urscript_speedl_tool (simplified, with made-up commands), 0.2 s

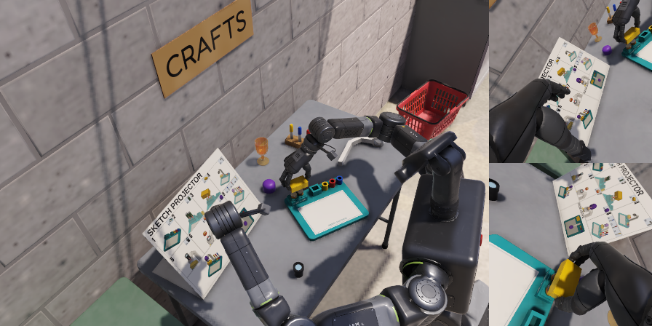R 75 1160 1043, 0 100 0, -92 0 -40, 61, tips 15 9 125, 23 85 125, 6 85 125, -10 43 56, -22 42 51. L -138 964 696, 0 100 0, 26 0 -97, 96, tips 15 12 123, 21 -106 124, 4 -106 125, -13 -107 122, -28 -104 102. Base. Camera 1277, -7 70 71, 99 10 0

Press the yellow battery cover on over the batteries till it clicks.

right: speedl(in_tool([-0.001, 0.004, 0.062, -0.01, 0.03, 0.00]), a=5)
right: rq_move(131)
right: set_thumb([0.000, 0.000, 0.000])
right: set_index([0.000, 0.000, 0.000])
right: set_middle([0.000, 0.000, 0.000])
right: set_ring([0.000, 0.000, 0.000])
right: set_little([0.000, 0.000, 0.000])
left: speedl(in_tool([0.000, 0.000, 0.000, 0.00, 0.00, 0.00]), a=5)
left: rq_move(0)
left: set_thumb([0.000, 0.000, 0.000])
left: set_index([0.000, 0.000, 0.000])
left: set_middle([0.000, 0.000, 0.000])
left: set_ring([0.000, 0.000, 0.000])
left: set_little([0.000, 0.000, 0.000])
set_base([0.000, 0.000, 0.00])
